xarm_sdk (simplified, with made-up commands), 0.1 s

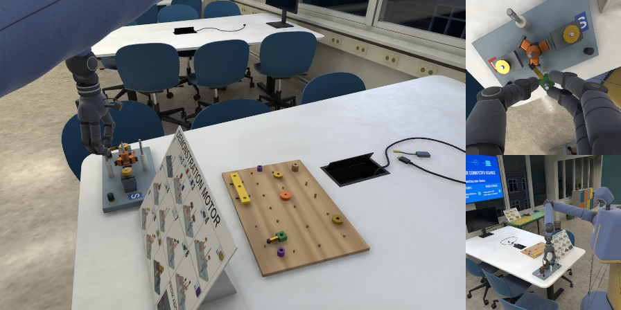R 619 50 136, -1 1 -100, -93 -38 0, 13, tips 0 -19 175, 15 18 177, -15 17 178. Base. Camera 123 -710 650, 71 43 -56, 51 -86 -1
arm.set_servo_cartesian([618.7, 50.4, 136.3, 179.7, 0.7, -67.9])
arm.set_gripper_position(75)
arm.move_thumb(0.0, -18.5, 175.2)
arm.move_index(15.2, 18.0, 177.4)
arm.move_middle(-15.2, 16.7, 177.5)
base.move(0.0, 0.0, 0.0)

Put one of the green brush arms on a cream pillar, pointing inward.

arm.set_servo_cartesian([618.7, 50.5, 115.1, 179.7, 0.7, -67.9])
arm.set_gripper_position(0)
arm.move_thumb(0.0, -2.8, 168.9)
arm.move_index(15.2, 4.0, 171.4)
arm.move_middle(-15.2, 3.8, 173.1)
base.move(0.0, -0.1, 0.0)
